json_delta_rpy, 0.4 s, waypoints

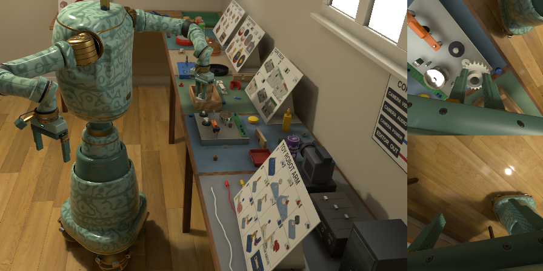R 127 -639 247, 0 1 -100, -94 35 0, 110. L 464 111 166, 0 1 -100, -85 53 1, 25. Base. Camera 763 -1675 982, -13 86 -50, 98 18 6

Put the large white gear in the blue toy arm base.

{"right": {"position": {"x": -0.1, "y": 1.3, "z": 1.0}, "rotation": {"roll": -0.1, "pitch": 0.0, "yaw": 0.0}}, "left": {"position": {"x": -0.1, "y": 1.1, "z": 0.0}, "rotation": {"roll": -0.1, "pitch": 0.0, "yaw": 0.0}, "grip": 0.17}, "base": {"forward": -48.3, "left": 88.3, "turn_left": 0.2}}
